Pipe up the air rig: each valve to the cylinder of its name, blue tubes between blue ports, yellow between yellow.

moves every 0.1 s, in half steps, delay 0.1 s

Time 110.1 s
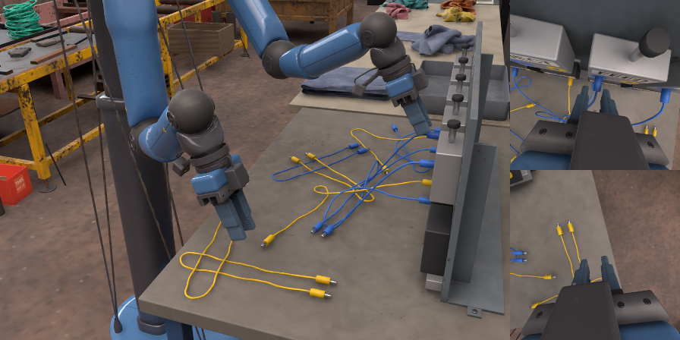C527 R491628441533593482454499411024e440611515 L587610507545587482464500407024e515588576

L489494578497474499500
L501500597497468499500
L508508605498462501500
L514516607500460500500
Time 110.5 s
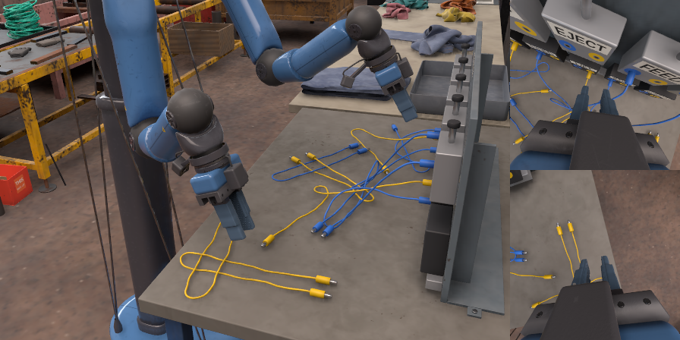C527 R490628441533593482454500411024e440611514 L585609529549587492488498401024e510596586

L518520607500458500500
L519526605500458500500
L520532602502458499500
L521536599502458499500
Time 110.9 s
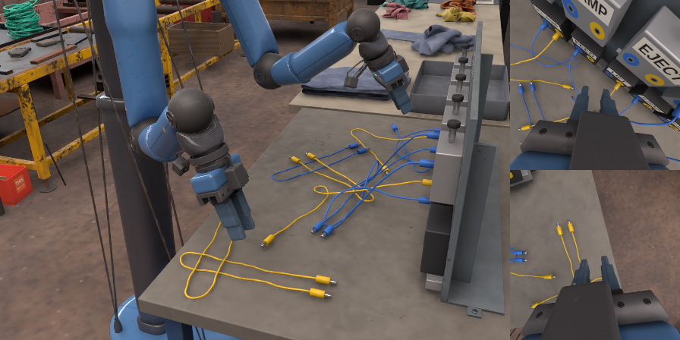C527 R490628441533593482454499411024e440611514 L589614549549587506516497401024e508600593

L523538599500456500500
L523542599502456499500
L524544596502458499500
L523546594501458502500
